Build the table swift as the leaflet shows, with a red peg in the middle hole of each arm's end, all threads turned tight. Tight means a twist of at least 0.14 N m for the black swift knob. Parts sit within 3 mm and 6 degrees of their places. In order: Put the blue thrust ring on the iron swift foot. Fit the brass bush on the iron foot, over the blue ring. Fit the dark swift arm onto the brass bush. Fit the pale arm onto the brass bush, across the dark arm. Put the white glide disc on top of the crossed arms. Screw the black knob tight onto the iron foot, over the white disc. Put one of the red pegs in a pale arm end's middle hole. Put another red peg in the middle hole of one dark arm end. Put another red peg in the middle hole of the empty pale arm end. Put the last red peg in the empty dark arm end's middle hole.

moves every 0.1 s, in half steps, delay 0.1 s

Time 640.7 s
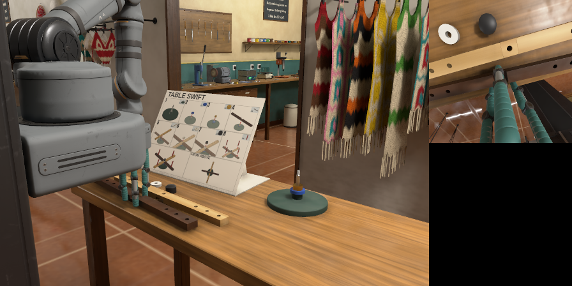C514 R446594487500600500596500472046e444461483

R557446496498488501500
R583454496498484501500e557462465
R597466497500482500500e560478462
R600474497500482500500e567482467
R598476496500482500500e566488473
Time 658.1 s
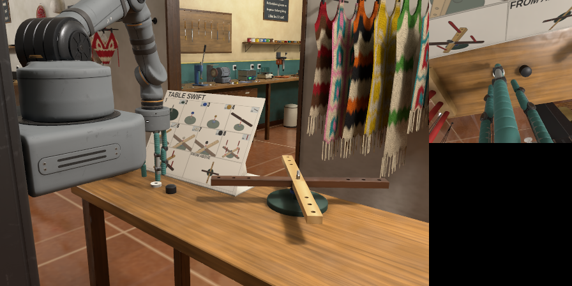C514 R455590520500600500599500485054e445466490

R501516507
R499532511
R499534508
R501526504
R501514502
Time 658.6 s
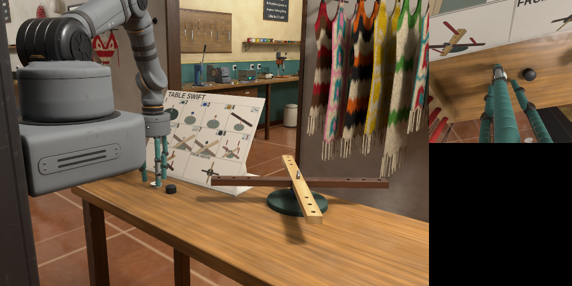C514 R455597522500600500599500485054e446472493

hold
hold
R499500498500500500460
R499500498500498500460
R500500500500500500460
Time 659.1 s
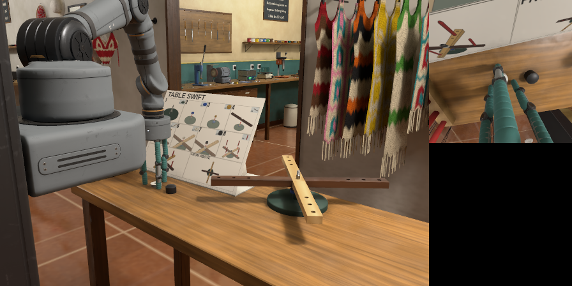C514 R455597522500600500599500485047e446472493

R500500500500500500460
R500500500500500500460
R500500500500500500466
hold
hold
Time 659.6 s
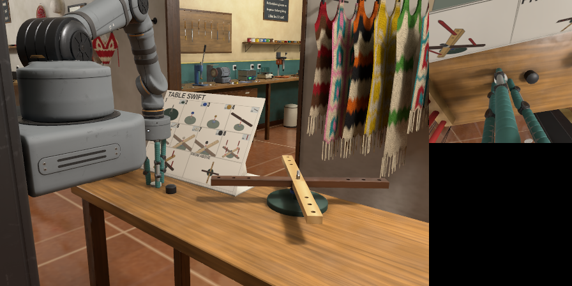C514 R455597522500600500599500485031e446472493

hold
hold
R500496500
R502472499
R509444495500498500500
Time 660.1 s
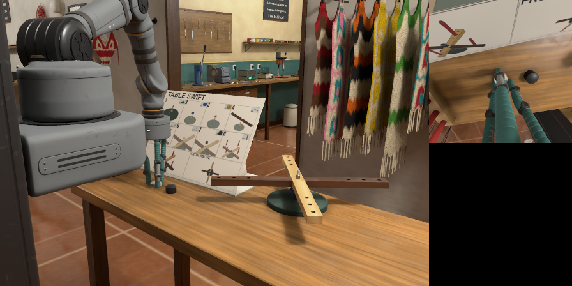C514 R455593521500600501599500485031e446470492

R528428484500492500500
R552426472497484500500
R576446460497478500500
R591470452498474501500
R597482447498472501500e568482466
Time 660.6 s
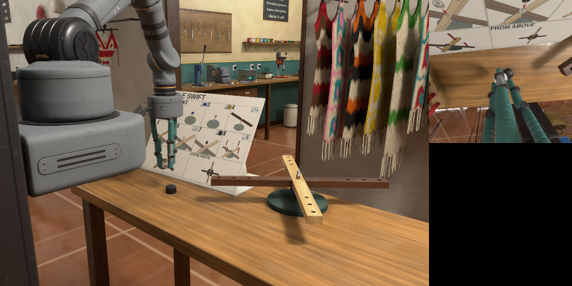C514 R471579513500600501600500501031e456456483

R600486447500472500500
R598486449499474498500
R599486453499472498500
R600488457499472498500
R601488459500472500500
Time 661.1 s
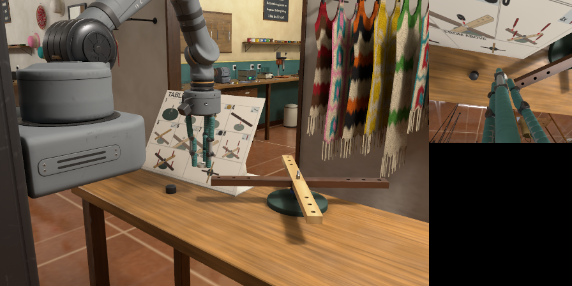C514 R500575499500600500596500530031e475453474

R601486462500472500500
R604484465499472498500
R603486470499472498500
R605486472500472500500
R607486475502472499500
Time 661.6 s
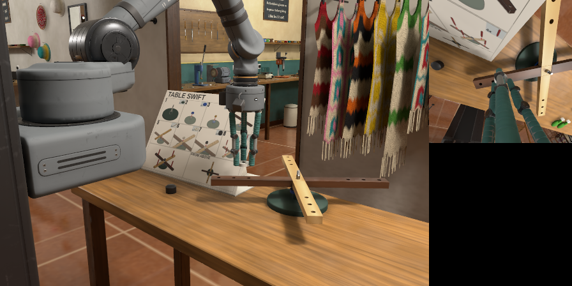C514 R529571490499600500584501554031e494454467

R607486475502472499500
R606486476502472499500
R600490479502474499500
R578502484500480500500
R551514489500486500500
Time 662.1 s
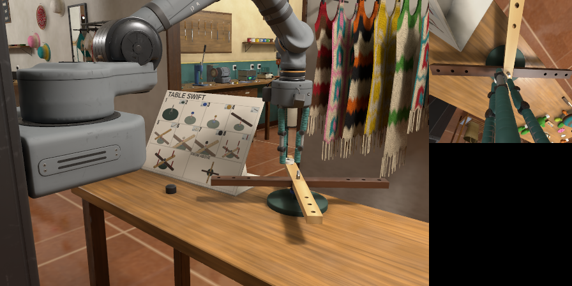C514 R554569484499600500570501571031e512459460

R525512495
hold
R498500501
hold
hold
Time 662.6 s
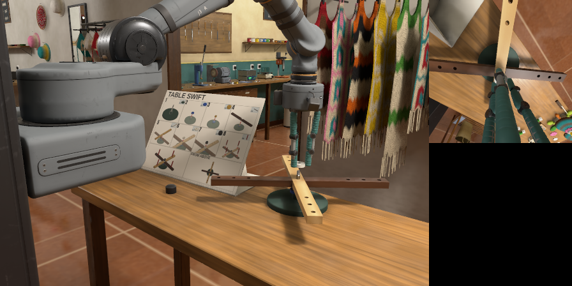C514 R555570483500600500569500572031e515461460

hold
R500512500
R500524500
R501528502
R501526502e500518506
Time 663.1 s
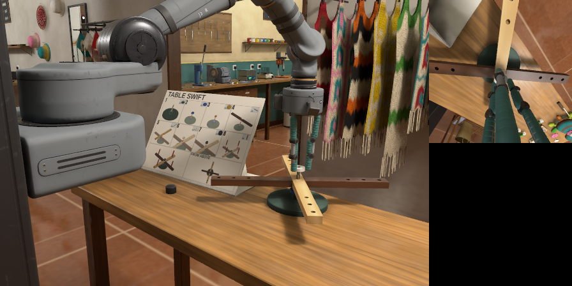C514 R556575484499600500569501572031e516464461

R500526500502500499500
R499524498
R500514500
hold
hold
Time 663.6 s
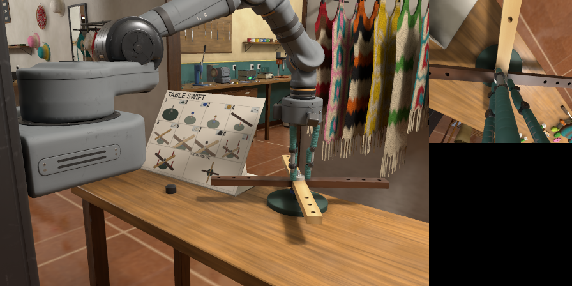C514 R556579484500600500569500572031e516467462

R500500500500500500517
hold
hold
hold
R500500500
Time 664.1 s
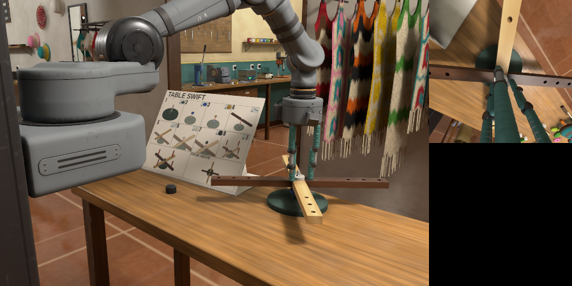C514 R556579484500600500569500572048e516467462

hold
R500496500
R500474500
R496450501
R470442507500494500500
R439450515500488500500
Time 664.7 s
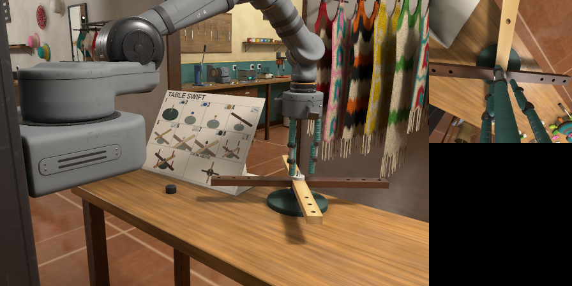C514 R555572484500600501569500573048e512460461

R414476523500486500500
R401504526498484501500
R397516527498482501500
R399518526498482501500
R396518525498482501500
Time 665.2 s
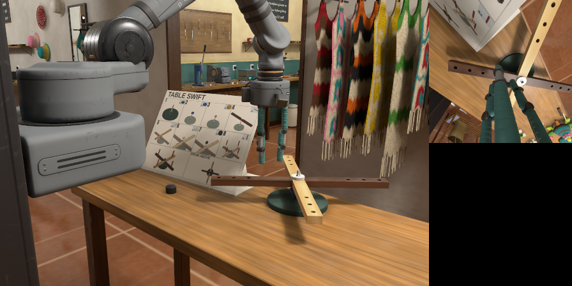C514 R530570490500600501557499582048e496452466

R396516525500482500500
R394516527500482500500
R396516525498482501500e434500530
R399516526498482501500e432502528
R397516527500484500500
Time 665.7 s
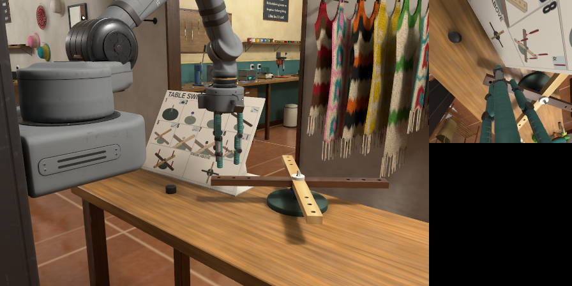C514 R499575498500600500540500592048e478451474

R397516527500484500500
R399516526498482501500
R402524523500482503500
R409532522501484502500
R441542513500490500500
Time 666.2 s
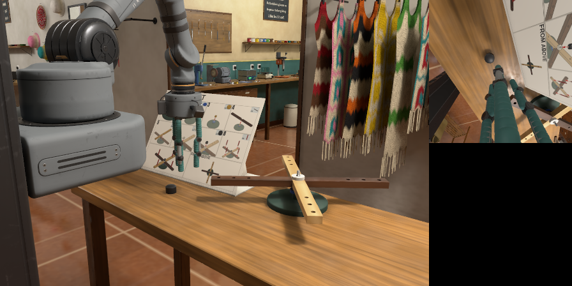C514 R472581505500600500525500597048e460453482

R472544508500496500500
R493530504
hold
hold
hold
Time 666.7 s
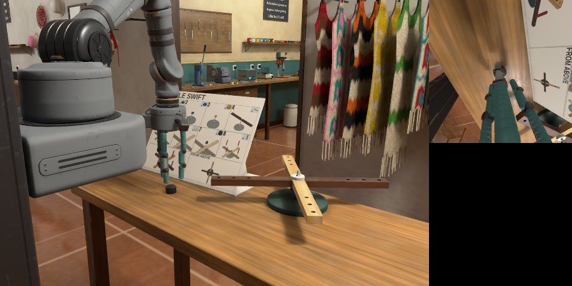C514 R468587506500600500524500597048e459458486

R500524506
R498548510
R498548507
R500534503
R500518500
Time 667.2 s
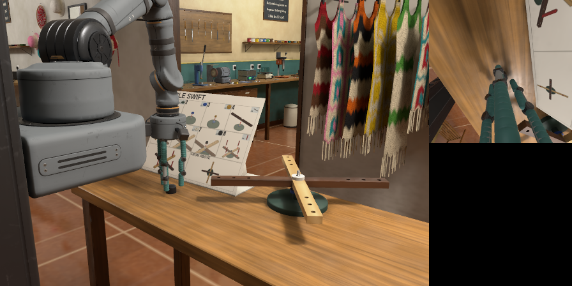C514 R468595507500600500524500597048e460466491

hold
hold
R500500500500500500460
R500500500500500500460
R500500500500500500460
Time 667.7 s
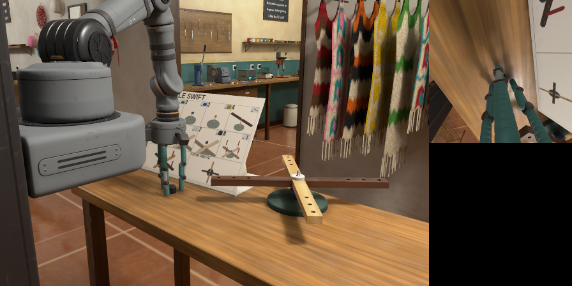C514 R468597507500600500524500597043e460467491

R500500500500500500460
R500500500500500500464
hold
hold
hold
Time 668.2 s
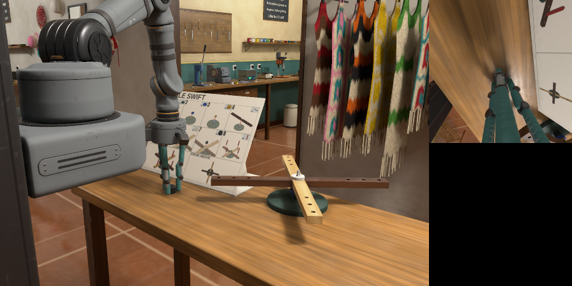C514 R468597507500600500524500597030e460467491

R500496500
R502472499
R506444498
R519422494
R535412489
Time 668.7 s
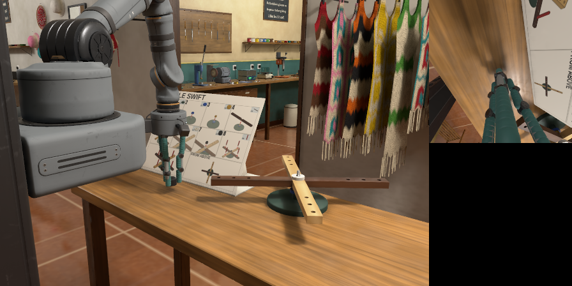C514 R471584507501600501524499597030e460457486

R561422482
R583440477e542466454
R597462476
R603480473
R605490472
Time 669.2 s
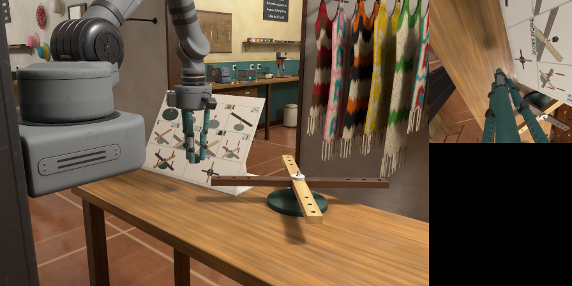C514 R494571500500600500524500597030e472448475

R607494472500500500500
R606494471
R606492471
R605492472
R605492472
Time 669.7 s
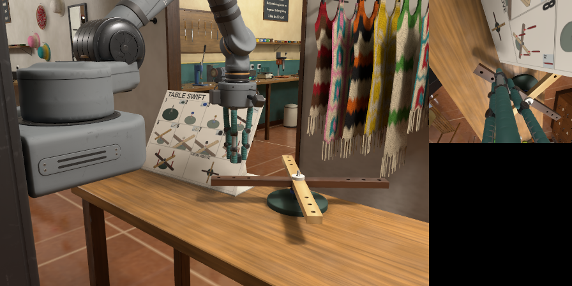C514 R521570493499600500524500597030e492451468

R606492473
R606492473
R603492473502500499500
R599494474
R577506480
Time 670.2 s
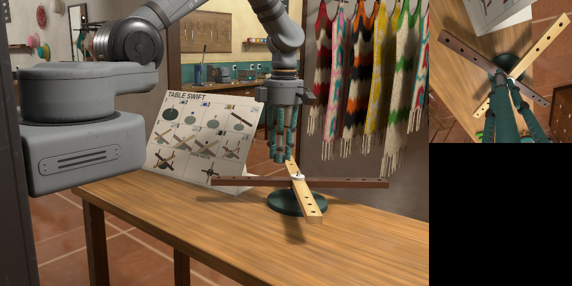C514 R549568485499600500523500597030e510457461

R549516487
R522514495
hold
hold
hold
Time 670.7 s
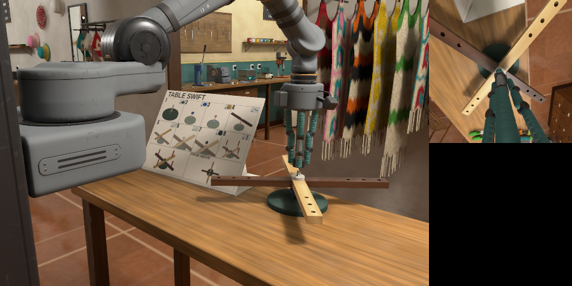C514 R555570483500600500524500597030e515460459

R500508500
R501518502
R501520502
R500516500
R502510499
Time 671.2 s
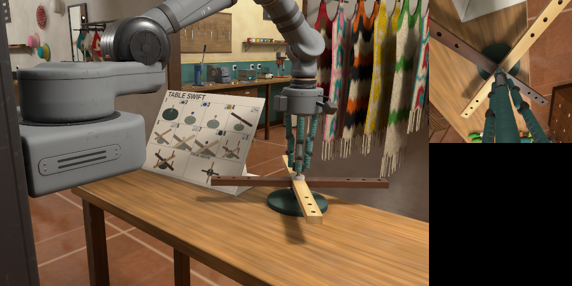C514 R555574483500600500524500597030e516462460

hold
R500500500
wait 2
R500504500
R500508500500506500500
R500506500500544500500e494512505
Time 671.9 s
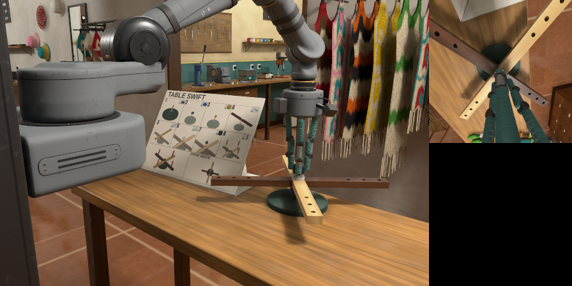C514 R555575483500600500525500597030e516463461

R500504500500584500500
R500504500500602500500
R500504500500606500500
R502504499500606500500
R500504500500606500500
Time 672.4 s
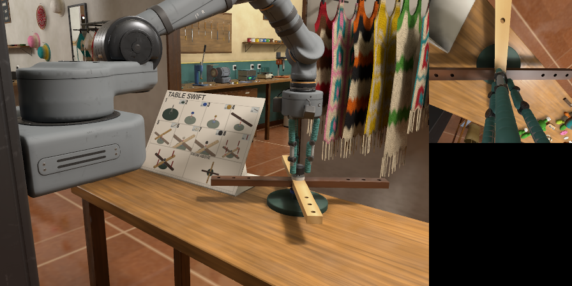C514 R555575483500600500587500550030e514465461

R500504500500608500500
R502504499500608500500
R502504499500608500500e488516502
R500504500500606500500
R500504500500606500500
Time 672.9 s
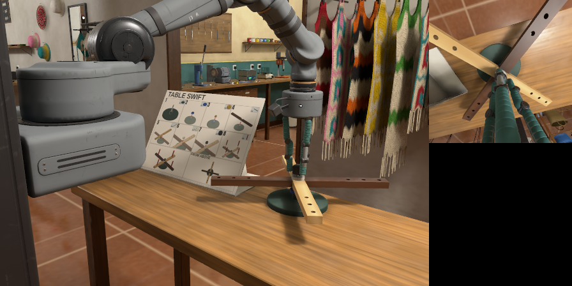C514 R555575483500600500589500454030e512468462

R500504500500606500500
R500504500500606500500
R500504500500608500500
R500504500501608502500
R500504500501608502500
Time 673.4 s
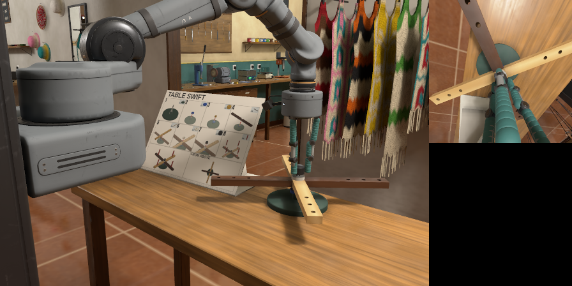C514 R555575483500600500510500400030e510470462

R500504500500606500500e491520502
R500504500500606500500
R500504500500608500500
R500504500501608502500
R500504500501606502500
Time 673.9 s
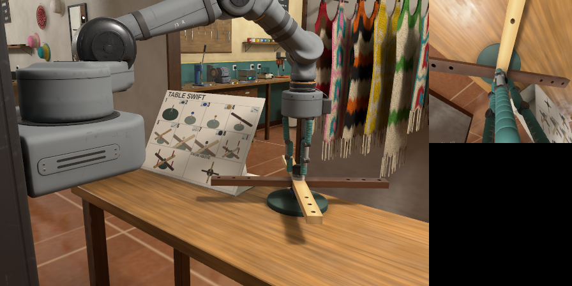C514 R555575483500600500416500446030e508473462

R500504500498606501500
R500504500498608501500
R500502500501606502500
R500502500501606502500
R500502500501606502500e496518498
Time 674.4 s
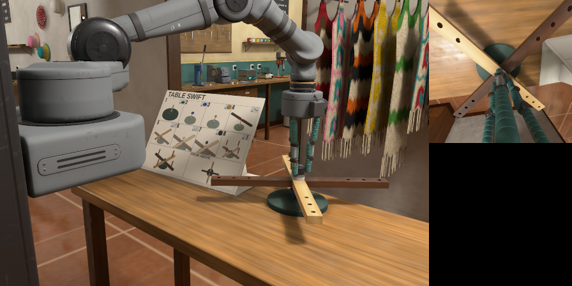C514 R555575483501600500405501532030e506476462

R500502500501606502500
R500502500501600502500
R501502502501562502500
hold
hold
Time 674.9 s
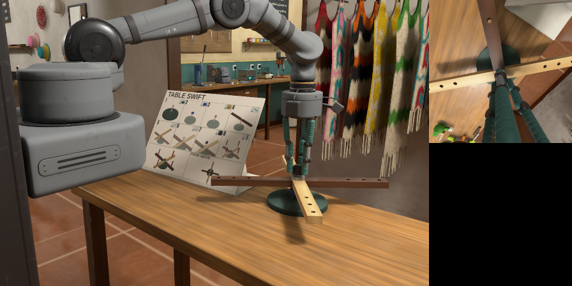C514 R555575483500600499455501589030e505479462

R500502500501500502500
hold
R500502500501500502510
R501502502501496502509
R501502502501484502500
R500500500501450502500
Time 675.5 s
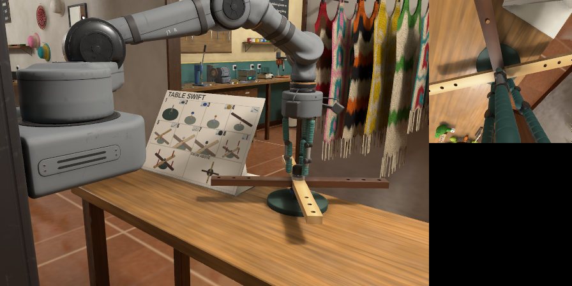C514 R556575483500600500446500584039e506479462

R500500500500412500500
R500500500502396499500
R500500500502392499500e502492499
R500500500500392500500
R500500500500392500500
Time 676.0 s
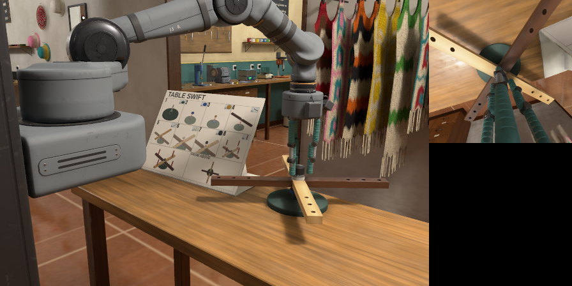C514 R555575483500600500400500502039e507476462

R500500500500392500500
R500500500500392500500
R500498500500390500500
R500498500500392500500
R500500500501392502500
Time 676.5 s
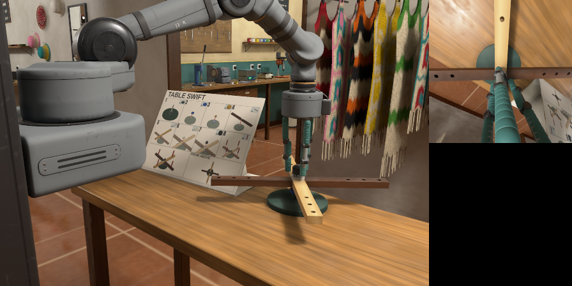C514 R555575483500600500446500416039e509472462

R500500500501392502500
R500500500500392500500e503494500
R499500498500390500500
R499500498500392500500
R502500499500392500500
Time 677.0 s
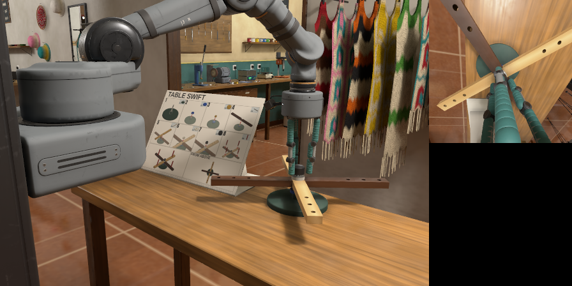C514 R555575483500600500534500406039e511469462

R500500500500392500500
R500500500501392502500
R500498500501392502500
R500500500500392500500
R500500500500392500500e503498500
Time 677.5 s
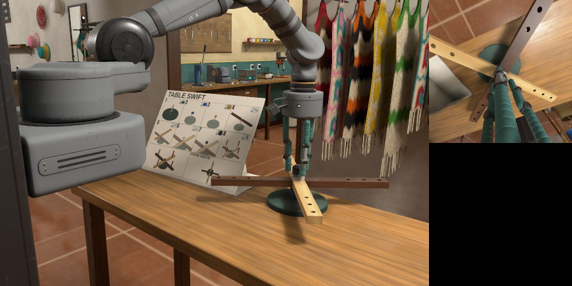C514 R555575483500600500598500481039e513466461

R500500500500392500500
R500500500500392500500
R500500500500392500500
R502500499500392500500
R500500500500400500500
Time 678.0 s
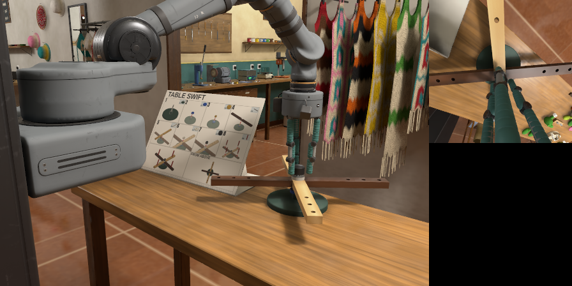C514 R556575483500600500560500580039e515464461

R498498501500438500500
R498498501500478500500
R500500500
hold
hold
hold
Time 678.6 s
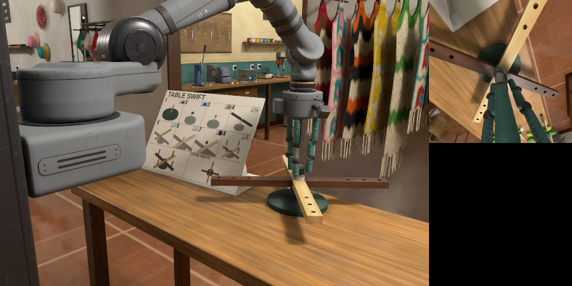C514 R555575483500600500545500589039e516464461

R500500500500504500461
R500500500500514500500
R500500500500550500500
R501500502500588500500
R503500500500606500500
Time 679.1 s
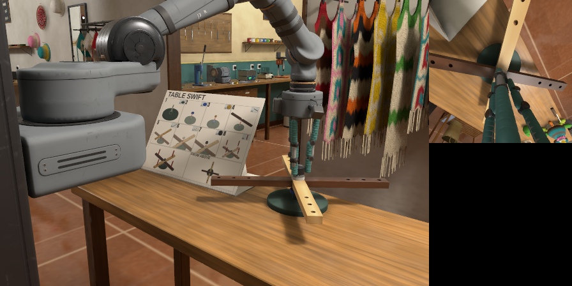C514 R555575483500600500574500567031e515464461

R502500499500608500500
R502500499500608500500e488512502
R502500499500610500500
R502500499500610500500
R502500499500608500500
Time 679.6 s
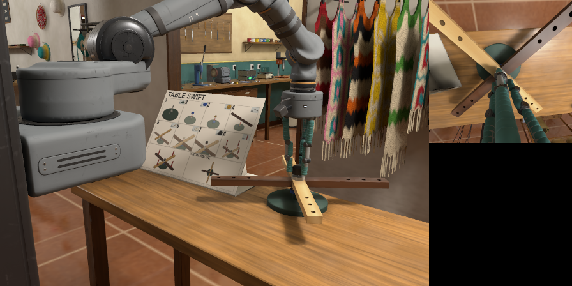C514 R555575483500600500596500471030e513467462

R502500499500608500500
R502500499500608500500
R502500499500608500500
R502500499500610500500
R500500500500608500500e488518502
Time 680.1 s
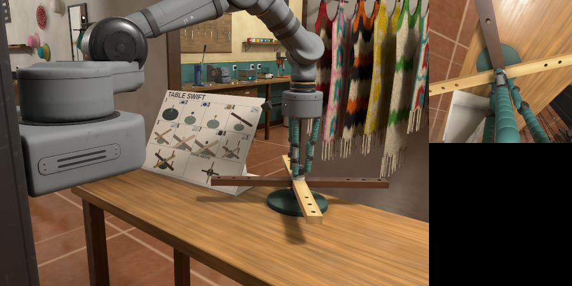C514 R555575483500600500526500403030e511469462

R500500500500608500500
R500500500500610500500
R500500500498610501500
R500500500500608500500
R500500500500608500500
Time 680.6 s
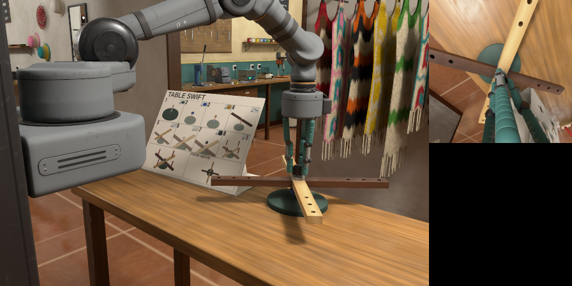C514 R556575483500600500431500428030e508473462

R500500500498608501500
R500500500501610502500
R500500500501610502500
R500500500500608500500e493520501
R500500500500608500500
